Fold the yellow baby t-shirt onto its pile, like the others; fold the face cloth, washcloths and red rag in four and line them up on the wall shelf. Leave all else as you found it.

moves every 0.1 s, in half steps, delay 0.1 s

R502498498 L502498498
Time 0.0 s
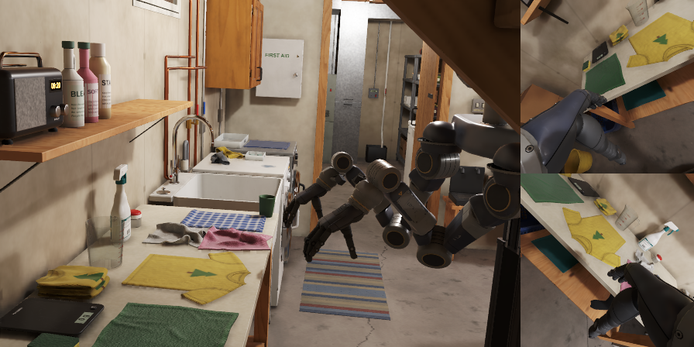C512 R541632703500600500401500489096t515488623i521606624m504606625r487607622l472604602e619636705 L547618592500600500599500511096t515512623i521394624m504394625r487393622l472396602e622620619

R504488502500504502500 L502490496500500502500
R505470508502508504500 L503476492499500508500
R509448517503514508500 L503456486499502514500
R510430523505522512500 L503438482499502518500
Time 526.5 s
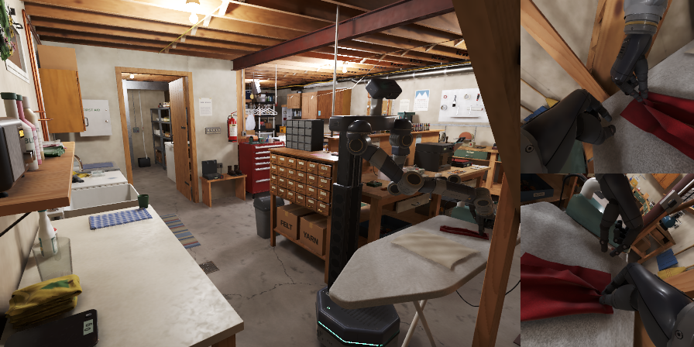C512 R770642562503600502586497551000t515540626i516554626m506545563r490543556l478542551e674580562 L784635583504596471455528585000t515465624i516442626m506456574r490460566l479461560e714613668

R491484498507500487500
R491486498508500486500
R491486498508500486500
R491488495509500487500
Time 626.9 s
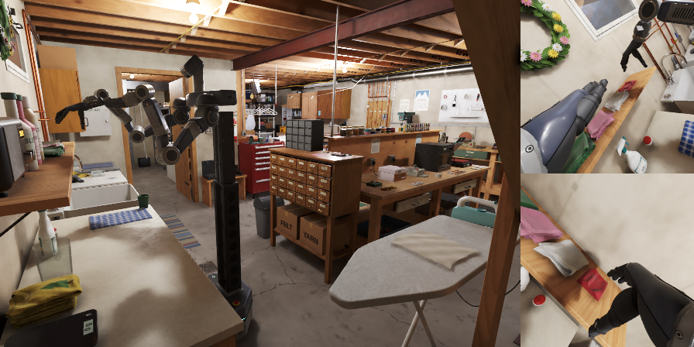C512 R246511636474595482434469432096t515489623i521605624m504606626r487605621l472601604e306531702 L323505586452587507587549489028t555396574i527356597m504351607r483355597l460377585e391547580

R546490524497508497500 L526496489497490494500
R548492522500508497500 L526498489498490496500
R546496521500506497500 L526498489500490497500
R546498521500506497500 L525498488501492496500
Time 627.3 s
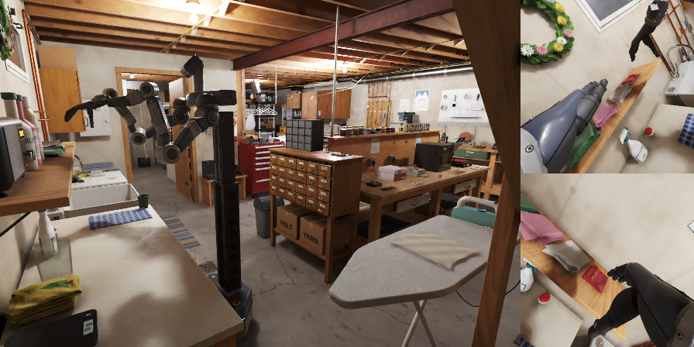C512 R255509641475595482429469436096t515488623i521606624m504606626r487607621l473601604e307533704 L328505583455589502589545496028t555396574i527356597m504350606r483355597l460377585e392545578

R546500521500506497500 L524500489501492496500
R548500522501506499500 L524498489500492497500m500501500e518496484
R548498522503506497500 L524498489500492497500m500497496e523494478
R548498522501506496500 L524498489500492497500m500496495e522492479
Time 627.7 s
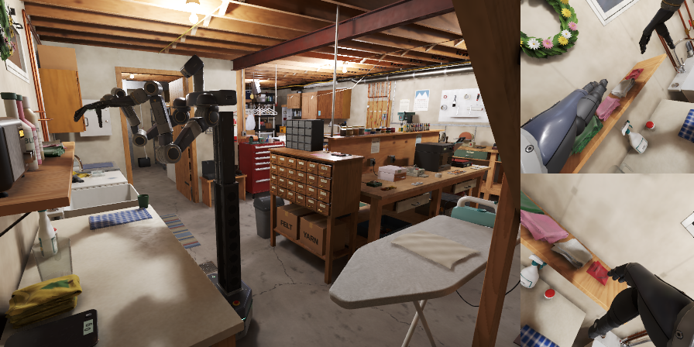C512 R265510645475595483426470440096t515488623i521606624m504606626r487607621l473601604e308536705 L333505580457590499590543502028t555396574i527356597m504351607r483355597l460377585e394544575

R547500519500506497500 L524498489500492497500e519494482
R546500521501506499500 L524500489500492497500e521492484
R548500522501506499500 L524500489501492496500e521492484
R546498524500506497500 L524498489501490496500e521492484
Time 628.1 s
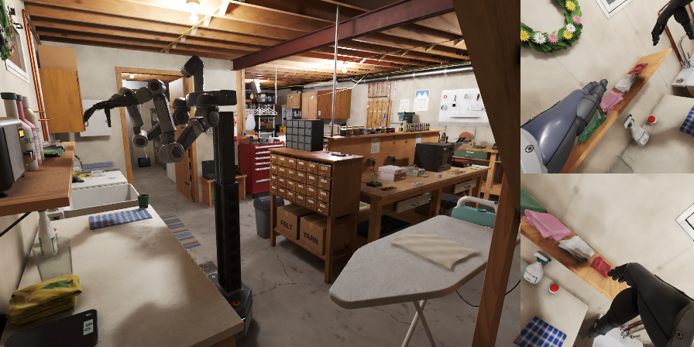C512 R274510649476596484423471443096t515488623i521606624m504606626r487607621l473601604e308538706 L337505577459591497591541507028t555396574i527356597m504350606r483355597l460377585e399543571

R545498522501506496500e493490513 L524498489500490497500m500501500e521492484
R545498519503506497500e483476539 L522498491500492497500m500497496e521492484
R538498518501506499500e481470550 L520498494500494497500m500496495e519492485
R527500514e486472544 L515498495e518494489
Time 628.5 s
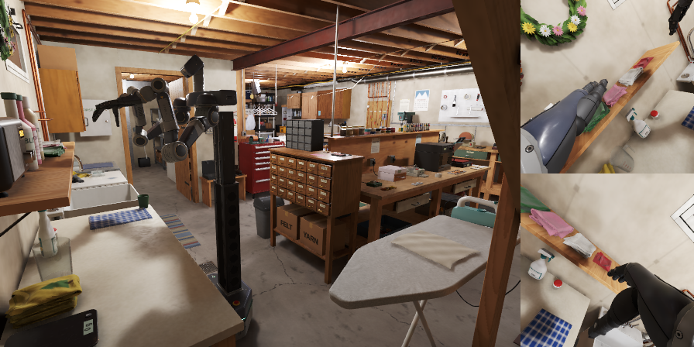C512 R284510654477596486420473447096t515488623i521606624m504606626r487607621l473601604e307536709 L343505574462592494591538514027t555396574i527356597m504352608r483355597l460377585e404541567

R514500508e493484526 L507498498499498499500e511498494
Re498494509 L503500500
R501500501 L501500501
Lm500501500
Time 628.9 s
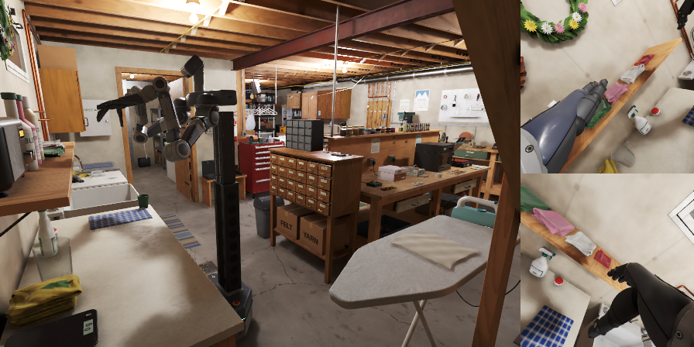C512 R288510656477596486419473448096t515488623i521606624m504606626r487607621l473601604e305532716 L344505573463593493591538516028t555396574i527356597m504350606r483355597l460377585e406540565

Lm500497496
hold
hold
hold
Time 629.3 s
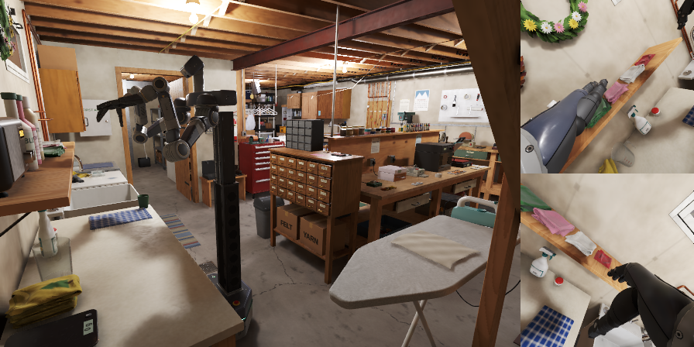C512 R288510655477596486419474448096t515488623i521606624m504606626r487607621l473601604e305532716 L344505573463593493591537516027t555396574i527356597m504351607r483355597l460377585e406540565

L503498503
hold
hold
hold
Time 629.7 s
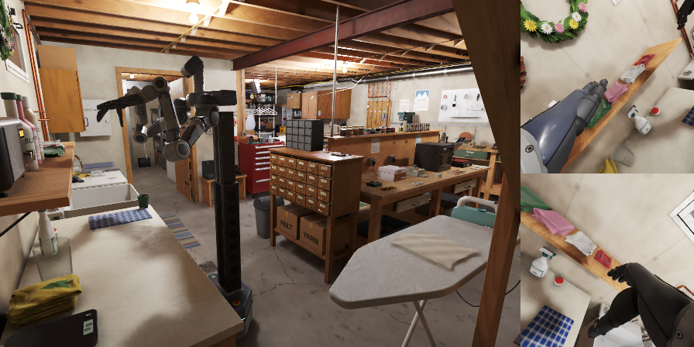C512 R288510656477596486419474448096t515488623i521606624m504606626r487607621l473601604e305532716 L344505573463593493591537516028t555396574i527356597m504350606r483355597l460377585e406540565

hold
hold
hold
hold
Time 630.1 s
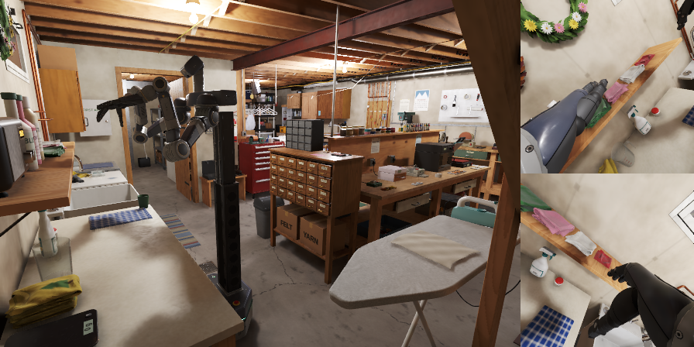C512 R288510656477596486419474448096t515488623i521606624m504606626r487607621l473601604e305532716 L344505573463593493591537516028t555396574i527356597m504350606r483355597l460377585e406540565

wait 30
Lm500501500
Lm500497496
Lm500496495
hold
hold
hold
hold
Lm500501500
Lm500497496
Lm500496495
done
